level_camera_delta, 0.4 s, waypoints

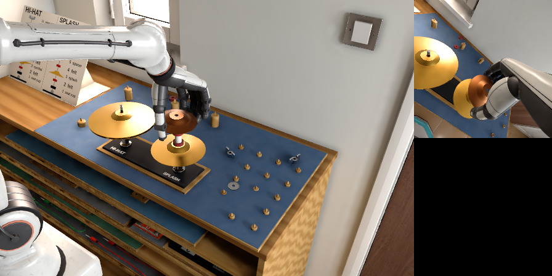R -74 566 869, 1 100 -7, 48 6 87, 91, tips 21 8 177, 30 123 177, 6 118 177, -17 117 173, -39 119 155. Base. Camera 752, 1 58 82, 100 -2 0

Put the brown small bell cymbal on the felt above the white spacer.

R502503500499500499485t501511500i499492500m500500500r500499500 B500500500
